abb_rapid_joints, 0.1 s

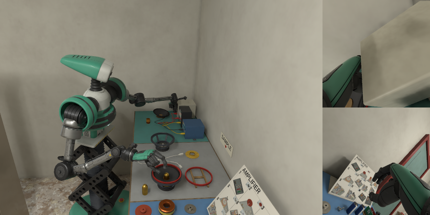R joints -3 24 10 130 5 -38 12, 531 -321 238, 76 -17 -63, 65 7 76, 29, tips 15 25 124, 23 68 125, 6 69 126, -10 40 66, -21 39 59. L joints 31 53 6 47 2 -76 84, 377 788 48, 7 11 -99, 38 -92 -8, 6, tips 13 -36 124, 23 -57 126, 6 -57 126, -10 -43 56, -22 -42 51. Torso joints 277. Base. Camera 730 -1120 886, -23 89 -38, 97 26 2
T_ROB_R: MoveAbsJ [-2.9,24.3,9.8,130.1,4.6,-37.6,12.1], vmax, fine, tool0;
T_ROB_R: g_MoveTo 28.8;
T_ROB_R: Set_thumb [14.6,25.0,124.4];
T_ROB_R: Set_index [23.3,68.4,125.4];
T_ROB_R: Set_middle [6.0,69.2,125.6];
T_ROB_R: Set_ring [-9.7,40.2,65.8];
T_ROB_R: Set_little [-21.4,39.0,59.4];
T_ROB_L: MoveAbsJ [31.1,52.8,5.5,46.9,2.0,-76.3,83.5], vmax, fine, tool0;
T_ROB_L: g_MoveTo 5.6;
T_ROB_L: Set_thumb [12.7,-36.3,123.8];
T_ROB_L: Set_index [23.1,-56.6,125.9];
T_ROB_L: Set_middle [6.3,-57.3,125.7];
T_ROB_L: Set_ring [-9.9,-43.0,56.2];
T_ROB_L: Set_little [-21.9,-41.7,51.2];
Set_torso [276.9];
Set_base [0.0,0.0,0.0];

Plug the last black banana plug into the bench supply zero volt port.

T_ROB_R: MoveAbsJ [-2.4,24.2,9.4,129.8,4.3,-37.7,12.1], vmax, fine, tool0;
T_ROB_R: g_MoveTo 29.2;
T_ROB_R: Set_thumb [14.7,24.7,124.5];
T_ROB_R: Set_index [23.3,68.6,125.5];
T_ROB_R: Set_middle [6.0,69.3,125.7];
T_ROB_R: Set_little [-21.3,39.0,59.5];
T_ROB_L: MoveAbsJ [31.6,52.9,5.5,45.8,2.5,-74.7,82.8], vmax, fine, tool0;
T_ROB_L: g_MoveTo 0.0;
T_ROB_L: Set_thumb [24.2,-89.4,83.8];
T_ROB_L: Set_index [16.7,-26.6,108.6];
T_ROB_L: Set_middle [3.6,-27.3,105.7];
T_ROB_L: Set_ring [-10.0,-43.1,55.9];
T_ROB_L: Set_little [-21.5,-41.7,51.3];
Set_base [0.2,0.0,-0.1];
